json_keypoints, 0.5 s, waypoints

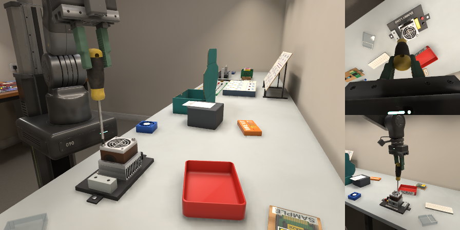R 457 -126 1064, 18 -2 -98, 8 100 0, 31. Camera 853 -383 1089, -60 75 -29, 78 63 -1
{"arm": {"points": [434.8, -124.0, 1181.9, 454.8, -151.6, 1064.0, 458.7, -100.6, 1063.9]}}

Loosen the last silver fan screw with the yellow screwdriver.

{"arm": {"points": [440.8, -136.2, 1177.7, 471.5, -130.7, 1059.9, 437.2, -106.3, 1059.7]}}
